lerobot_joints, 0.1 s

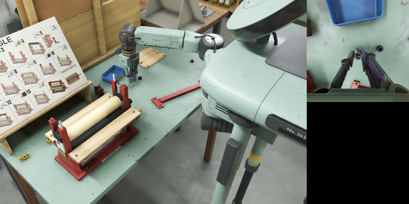R joints 58 94 -89 88 -86 91 30, 774 -139 47, 0 0 -100, 1 -100 0, 20. Torso joints 618. Base. Camera -56 650 928, 48 -56 -67, -76 -65 0
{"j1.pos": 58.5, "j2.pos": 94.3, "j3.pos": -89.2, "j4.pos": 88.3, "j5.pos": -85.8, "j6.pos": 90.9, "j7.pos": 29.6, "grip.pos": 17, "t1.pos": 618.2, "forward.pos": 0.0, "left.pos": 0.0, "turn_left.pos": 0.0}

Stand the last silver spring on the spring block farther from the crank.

{"j1.pos": 58.4, "j2.pos": 96.3, "j3.pos": -87.4, "j4.pos": 87.7, "j5.pos": -83.9, "j6.pos": 92.8, "j7.pos": 29.4, "grip.pos": 12, "t1.pos": 618.3, "forward.pos": 0.0, "left.pos": 0.0, "turn_left.pos": 0.0}
